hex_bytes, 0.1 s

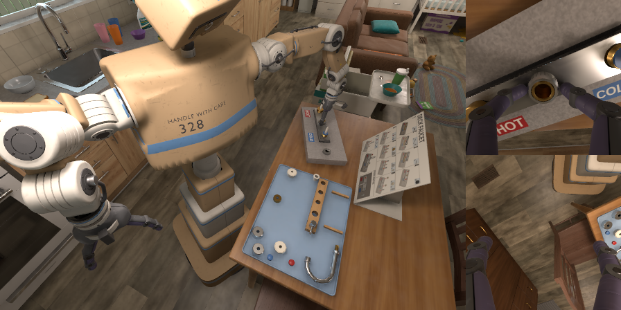R -247 499 173, 0 100 0, 83 0 56, 126, tips 0 -74 146, 0 74 147. L 483 832 963, 0 100 0, -48 0 -88, 42, tips 0 30 146, 0 -29 147. Base. Camera 1663, -2 76 65, 100 2 0

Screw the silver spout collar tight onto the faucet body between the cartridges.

8008008008008008000008008008008008008008017FA7FB8037F8548A03800800800800800800800800800
